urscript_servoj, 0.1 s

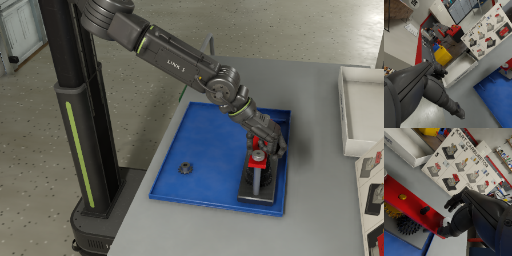R joints 81 57 -114 58 102 -24 2, 611 -487 153, 0 0 -100, 100 -4 0, 43, tips 9 9 105, 20 64 105, 5 64 106, -8 34 56, -18 33 50. L joints 135 0 -112 88 -81 68 -95, 499 -104 486, 0 0 -100, -100 0 0, 81, tips 13 10 103, 18 -89 104, 3 -90 105, -11 -90 102, -24 -88 86. Torso joints 887. Base. Camera 645 -1301 797, -20 79 -58, 97 22 -4
servoj([1.4152, 1.0015, -1.9829, 1.0114, 1.7725, -0.4207, 0.0331]) # right
rq_move(119) # right
set_thumb([0.009, 0.009, 0.105]) # right
set_index([0.020, 0.064, 0.105]) # right
set_middle([0.005, 0.064, 0.106]) # right
set_ring([-0.008, 0.034, 0.056]) # right
set_little([-0.018, 0.033, 0.050]) # right
servoj([2.3566, -0.0042, -1.9627, 1.5378, -1.4067, 1.1870, -1.6593]) # left
rq_move(0) # left
set_thumb([0.013, 0.010, 0.103]) # left
set_index([0.018, -0.089, 0.104]) # left
set_middle([0.003, -0.090, 0.105]) # left
set_ring([-0.011, -0.090, 0.102]) # left
set_little([-0.024, -0.088, 0.086]) # left
set_torso([0.887])
set_base([0.000, 0.000, 0.0000])

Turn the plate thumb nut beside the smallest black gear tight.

servoj([1.5216, 1.0775, -2.1310, 1.1908, 1.6188, -0.3646, 0.2421]) # right
rq_move(142) # right
set_thumb([0.015, 0.017, 0.105]) # right
set_index([0.020, 0.065, 0.105]) # right
set_middle([0.005, 0.065, 0.106]) # right
set_ring([-0.008, 0.034, 0.055]) # right
servoj([2.3570, -0.0069, -1.9618, 1.5350, -1.4055, 1.1885, -1.6597]) # left
set_base([0.000, 0.000, 0.0012])
